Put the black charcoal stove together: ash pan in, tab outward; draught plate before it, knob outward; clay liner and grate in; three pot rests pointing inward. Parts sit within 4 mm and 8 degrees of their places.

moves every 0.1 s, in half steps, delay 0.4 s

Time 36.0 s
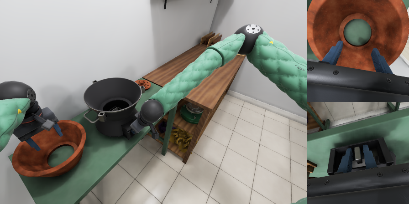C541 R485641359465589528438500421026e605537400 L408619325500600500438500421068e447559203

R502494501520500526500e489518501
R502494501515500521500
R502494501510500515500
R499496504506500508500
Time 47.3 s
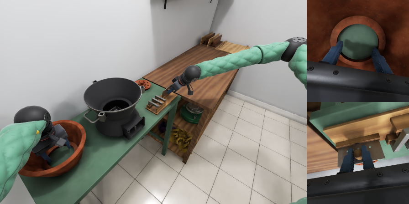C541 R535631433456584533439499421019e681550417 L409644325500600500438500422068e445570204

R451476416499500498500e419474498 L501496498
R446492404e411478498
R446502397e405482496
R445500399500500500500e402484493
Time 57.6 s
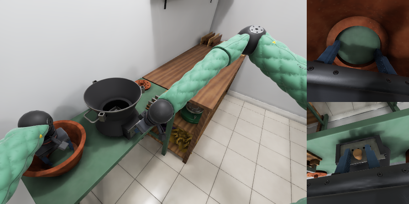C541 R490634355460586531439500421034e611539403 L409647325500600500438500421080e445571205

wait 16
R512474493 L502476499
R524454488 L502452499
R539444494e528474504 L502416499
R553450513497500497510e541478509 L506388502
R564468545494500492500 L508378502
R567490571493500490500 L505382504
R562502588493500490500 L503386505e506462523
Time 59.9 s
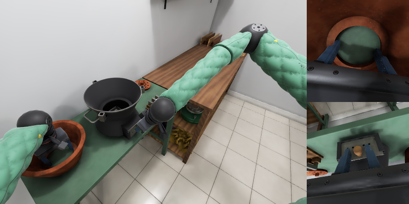C541 R492630354460586531439500421034e613536403 L408646325501600500438500421080e445571204

R554502594491500489500 L503386505e507462521
R548500603491502487500 L507384506e508462525
R537498606491502487500 L513386512e509460534
R523498608491500487500 L526392524
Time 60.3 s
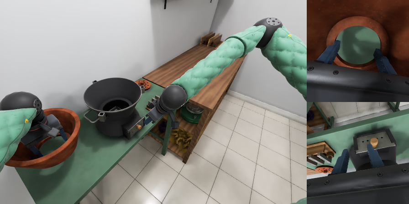C541 R506623365465590527439500421044e633534409 L409622325500600500438500421080e446560203

R510496611491500487500 L541404539
R494496609491500489500e488526507 L555426555
R483498605491500489500e466526503 L561446563
R473496603491500489500e452530501 L568466567
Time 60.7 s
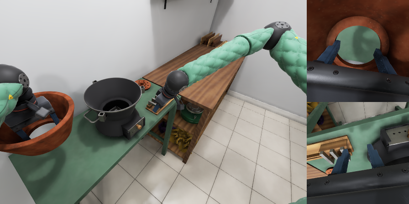C541 R514624387473594521438500421044e647538413 L410602326501600500439500421080e448551205

R466494605493502490500e438530497 L572480570
R464492600493502490500 L572488570
R462492599493500490500 L572488570
R463492602493500490500 L574490569
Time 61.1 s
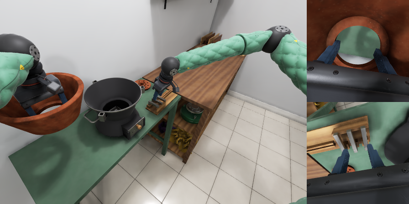C541 R513624407481597515439500421044e647540414 L420591336500600500439500421080e450547213

R465494600494500490500 L570490568e520498583
R462500599494500490500 L572490570e524496584
R460508597494500490500 L572488570
R460530591496500493500 L570490568
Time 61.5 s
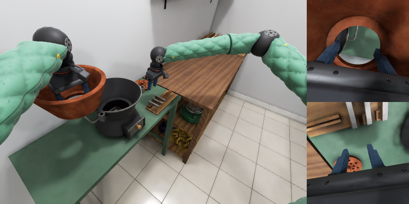C541 R503623432490599507438499421044e633547413 L436591354500600499439500421080e453545229

R463546579499500496500 L564492560
R472548556501500498500 L553490548
R483536532 L535488531
R495516511 L516484511
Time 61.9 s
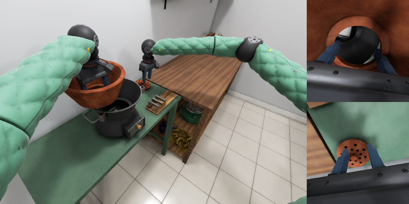C541 R495625454498600501438499421044e614555409 L451592369500600500439500421080e457544243

R499502498
R501494496
hold
hold
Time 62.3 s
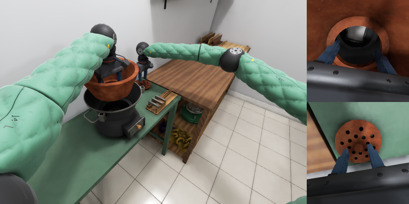C541 R490635466499600499438499421044e603564405 L460593379500600499439500421080e460544251

hold
hold
hold
hold
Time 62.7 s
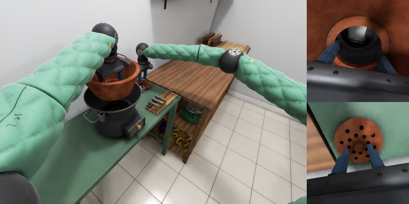C541 R489635465499600500438500421044e603564405 L460592378500600500438500421080e460544251

hold
L502486499
hold
hold
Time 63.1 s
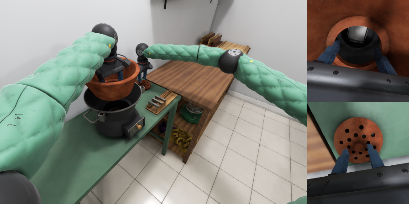C541 R489635465499600500438500421044e603564405 L460593378500600500438500421080e460544251

hold
hold
hold
hold
hold
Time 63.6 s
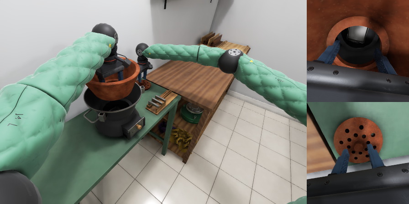C541 R489635465499600500438500421044e603564405 L461593378500600500438500421080e460544251

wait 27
R499514498501500498500 L501510498
R496532499 L501536498
R496538499 L499562498e498538520
R501530498500502500460 L496572499
R503510497500502500460 L501570498
R505496497500500500460 L503562497
R504490495500498500477 L504544495
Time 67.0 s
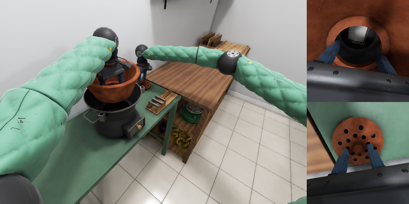C541 R488640466500600500438500421044e600568404 L460600379500600500438500421080e459548251

L503526497500498500500
L502514499
L502510499
L501502496
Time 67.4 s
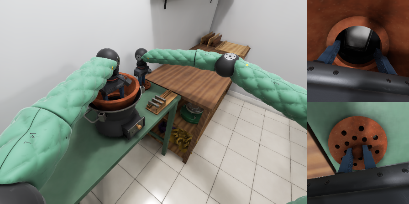C541 R488643466500600500438500422023e600569404 L460617379500600500438500421080e457556251

L501494496500500500490
L501496498500500500490
L501496498500500500490
L501498498500500500495
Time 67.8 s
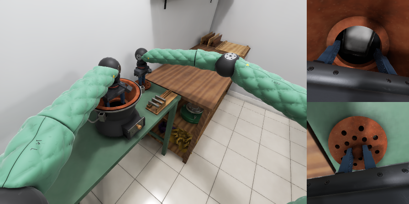C541 R488643466500600500438500421023e600568404 L460623379500600500439500421080e457558251

L501502498
hold
hold
hold
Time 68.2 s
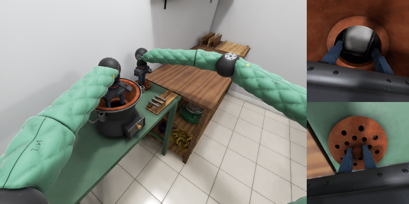C541 R488642465500600500438500421023e600569404 L460622379500600500439500421070e457558251

hold
hold
hold
L500496494
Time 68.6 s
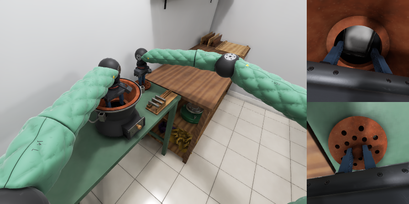C541 R488643466500600500438500421023e600569404 L460623379500600500439500421066e457558251

L498496493
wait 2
R505490497 L501494498
R511474491 L501474498
R519450485e497484497 L503448497e510484515
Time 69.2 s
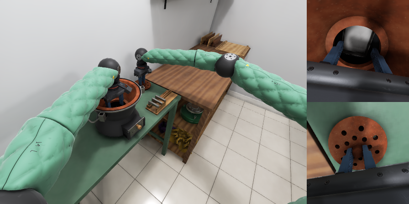C541 R488643466500600500438500421023e600569404 L460623378500600500439500421066e457558251

R519416478 L503418497
R515392477 L503396497
R505386476 L501388496
R500386477 L500390494
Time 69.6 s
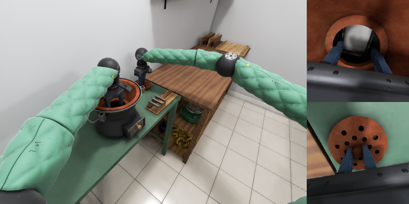C541 R489642465501600500438500421023e601568404 L459622378500600500439500421066e457558251

R495390474 L498402477e512464503
R491392466 L494416455500500500540
R486396453e466464472 L489438428500500500540
R483402441 L487462407500500500540
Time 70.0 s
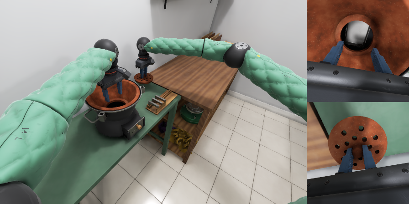C541 R491619460500600500438500421023e608553405 L460599377500600500439500421066e459546250

R476414429 L484480394500500500528
R471426417 L483492389
R467442410 L485496392
R466456405 L485496390e483512412
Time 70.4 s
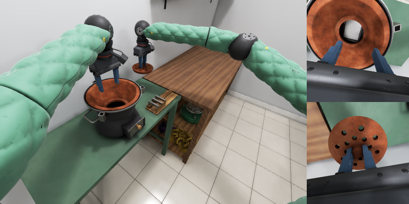C541 R489598453500600500438500421023e608541402 L458584367500600500439500421093e456539237

R463470402e452492470 L487494392
R462480398e450494469 L485492390
R464490398e452500472 L487494392
R463498396e450504471 L487494392
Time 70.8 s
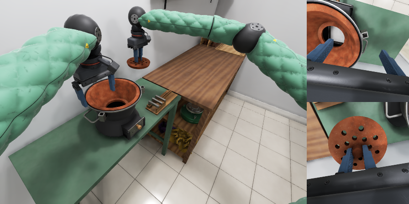C541 R483584435501600500438501421023e605534398 L454582344500600500439500421110e452540215

R462500400e447506468 L488494395
R462500400e445508466 L488494395
R464502400e444508463 L488494395
R464506400 L487492392
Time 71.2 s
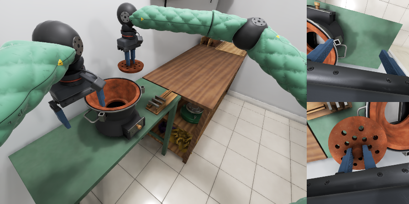C541 R475581416501600500438500421023e601531395 L451581323500600500439500421110e450542197

R468522414 L488492395
R476542431 L488494401
R487548459 L492494425
R495542480 L496494447
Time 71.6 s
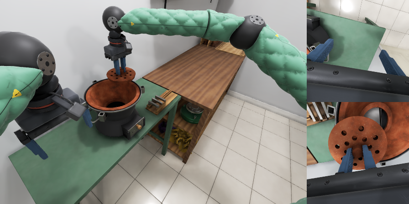C541 R465583391501600500438501421023e592528387 L447581298500600500439500421110e452548170

R503522497 L501496475
L502496492
hold
hold
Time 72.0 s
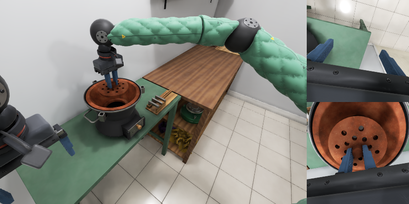C541 R460592379501600500438501421023e587532386 L444580279500600500439500421110e455553155

hold
hold
hold
L505496504
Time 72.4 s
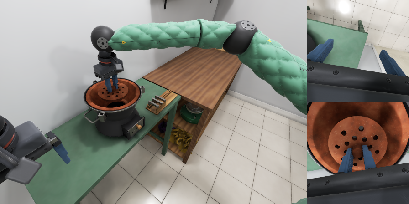C541 R460594379500600500438500421023e587533386 L444580277500600500439500421110e456553154

hold
hold
hold
R502516501
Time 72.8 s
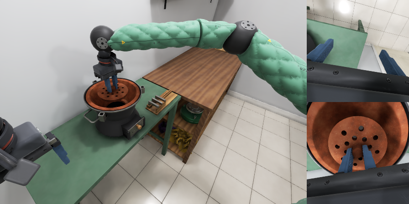C541 R460594378501600500438500421023e587533386 L444580276500600500439500421110e456553154

R501540502e476532495
R503562503498498499500e475542499
R503566503e477546502
R504562501e477544500
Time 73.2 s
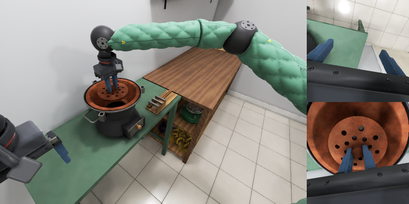C541 R460594378500600500438500421023e587534386 L444580277500600500439500421110e456553154

R502548499
R502532499
R504522499
R504510499
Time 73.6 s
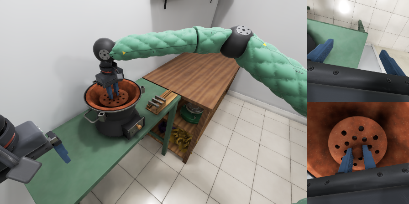C541 R459609379501600499439500421023e586540388 L444580277500600500439500421110e456553154

R504502501500500500517
hold
hold
hold
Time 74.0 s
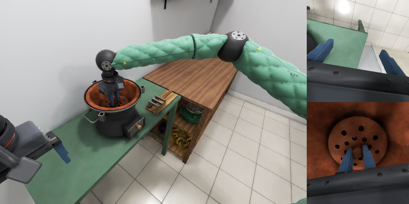C541 R459616379501600499439500421023e586542389 L444580277500600500439500421110e456553154

hold
hold
hold
R502496499
hold
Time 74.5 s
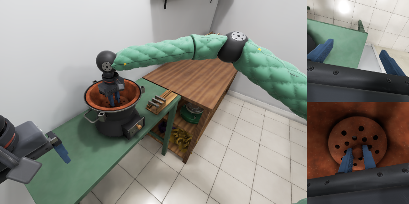C541 R459616379501600499439500421023e585543389 L444580277500600500439500421110e456553155

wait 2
R504472501
R504446501
R502416499
R504398499e486470477
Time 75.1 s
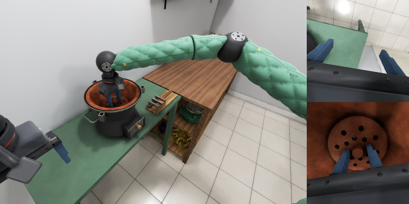C541 R459616379501600499439500421040e585543389 L444580277500600500439500421110e456553154

R510388503e492462477
R518392509501500502500e502462484
R540412522505500505500
R561432534506500508484
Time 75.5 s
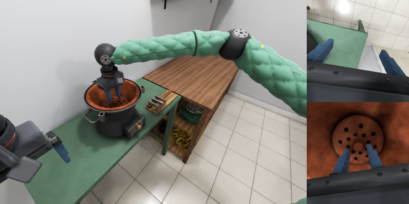C541 R459607379501600499439500421040e586539388 L444580277500600500439500421110e456553154

R582462548507500510500
R593486553509500513500
R597502554511502513500e596496550
R593506553511502513500e596498544
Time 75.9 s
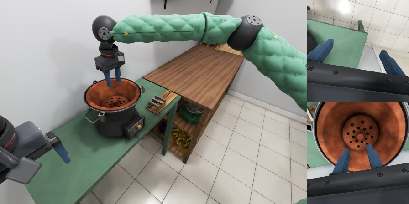C541 R465584382498600502439500421040e596526389 L444580277500600500439500421110e456553155

R593510553511500513500e596506542
R592518551510500515500e597514540
R588532550512500516500
R581552544514500516500
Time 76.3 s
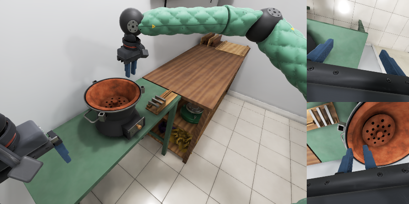C541 R484581393488599509438500421024e620522400 L445580277500600500439500421110e456553154

R560574531514500518500
R539590517514500518500e541544524
R515602504514500516500e510542517
R500606494512500516500e489546516
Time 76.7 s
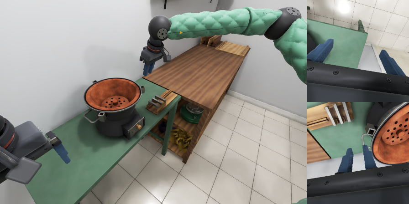C541 R502587404477596518439500421024e644525408 L444580277500600500439500421110e456553154

R491602487509500511500e471546513
R490598483506500508500e462546510
R490576485503500505500
R493550488
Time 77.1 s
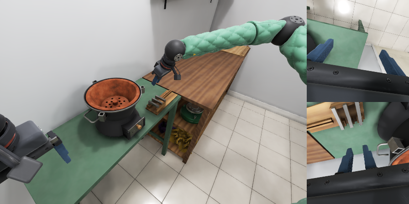C541 R508608407465590527439500421024e650533412 L444580277500600500439500421110e456553154

R498524493
hold
hold
R501512502
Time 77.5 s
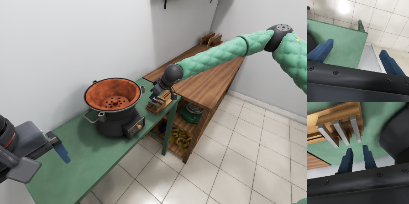C541 R506626404461587531438500421024e645540414 L444580277500600500439500421110e456553154

R499526504501498502500
R499530502
R502524501500500500476
R502510501500500500500
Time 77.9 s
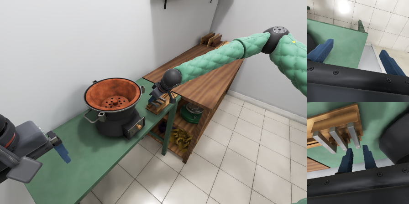C541 R505629403461587531438500421024e644542414 L444580277500600500439500421110e456553154

R504498499
R504494499
hold
hold
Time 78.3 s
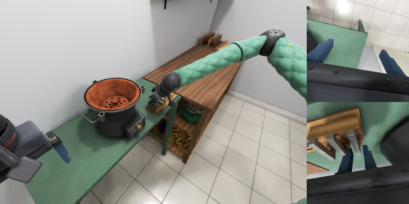C541 R505635404460587531439500421024e643544415 L444580277500600500439500421110e456553154

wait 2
R502476499
R502452499
R504434501e502472492
R507428504
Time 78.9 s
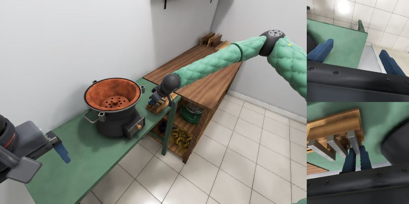C541 R505635404460586531439500421012e644545415 L444580277500600500439500421110e456553154

R510412509
R513398514
R512388518e517464490
R510390517e510464488
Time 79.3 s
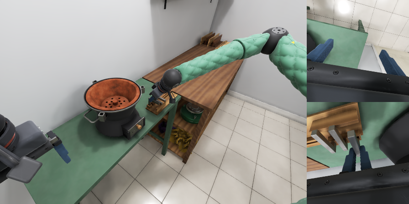C541 R505627404460586531439500421012e645541414 L444580277500600500439500421110e456553154

R492390512e492464485
R473394509e470466481
R444408501e438472478 Le497494512
R421430494e413480478
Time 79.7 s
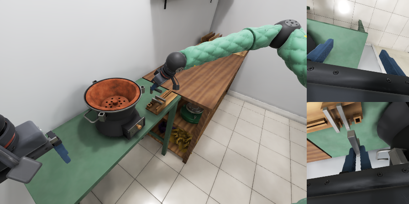C541 R507604407460586531439500421012e653530412 L444580277500600500439500421110e456553154

R404458487e395490475
R398478486e385502472
R395492483e380510468
R393494482
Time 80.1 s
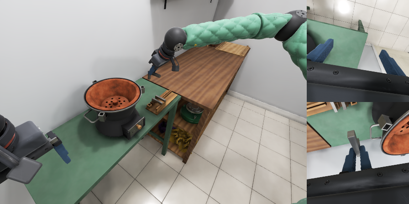C541 R498584408460587530439500421012e643523407 L444580277500600500439500421110e456552154

R393496480
R393498480
R393498482
R395500483
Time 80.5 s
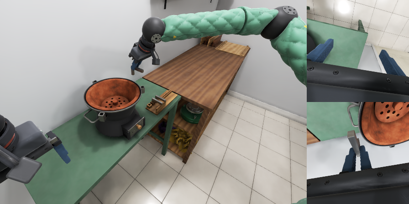C541 R476580405461587530439500421012e621522401 L444580277500600500439500421110e456552154

R399502484
R411508485
R441518490e421536455
R471526494
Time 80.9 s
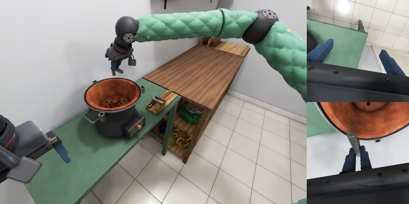C541 R452580402461587530439500421012e599527391 L444580277500600500439500421110e456552154

R494514500
R502502501
hold
R502498499
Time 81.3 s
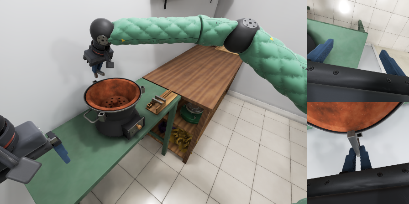C541 R435584399461587530439500421012e585531383 L444580277500600500439500421110e456552154

hold
hold
R504498499
R504502499500502500500
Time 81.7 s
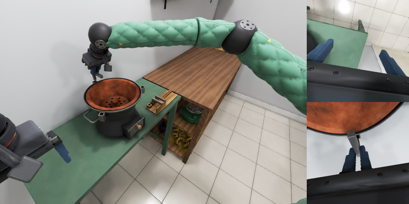C541 R435585399460586531439500421012e584532383 L445580277500600500439500421110e456552154

R504506499
R502508499
R502508499
R504506499
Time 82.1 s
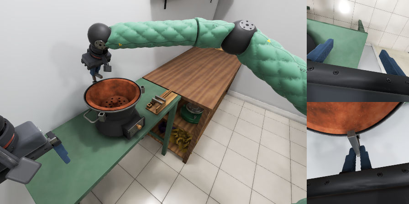C541 R434586398460586531439500421012e584532383 L444580277500600500439500421110e456552154

R504504499
R504508499
R504510499
R504508499
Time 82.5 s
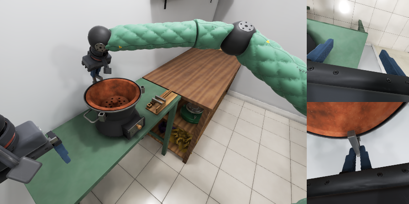C541 R434588398461586531438500421012e584533383 L444580277500600500439500421110e456552154

R504506499
R504506499
R504504499
R504506499
